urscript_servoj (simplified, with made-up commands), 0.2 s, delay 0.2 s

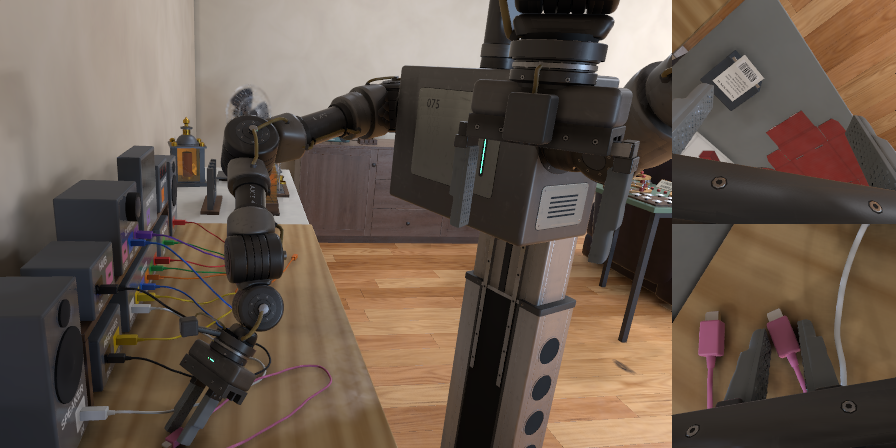R joints 80 -4 -127 74 -30 -38 -35, 631 41 16, 64 20 -74, 30 -95 0, 24. L joints 152 50 -133 117 -83 36 165, 414 397 414, 0 0 -100, -34 94 0, 110. Torso joints 782. Base. Camera 768 669 534, -49 -82 -29, -86 50 6
right: servoj([1.3912, -0.0673, -2.2087, 1.2914, -0.5319, -0.6551, -0.6034])
right: rq_move(199)
left: servoj([2.6568, 0.8702, -2.3143, 2.0408, -1.4544, 0.6364, 2.8746])
left: rq_move(0)
set_torso([0.782])
set_base([0.000, 0.000, 0.0000])

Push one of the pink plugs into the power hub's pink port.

right: servoj([1.3893, -0.0682, -2.2090, 1.2858, -0.5316, -0.6503, -0.6045])
right: rq_move(255)
left: servoj([2.6557, 0.8693, -2.3149, 2.0383, -1.4544, 0.6365, 2.8728])
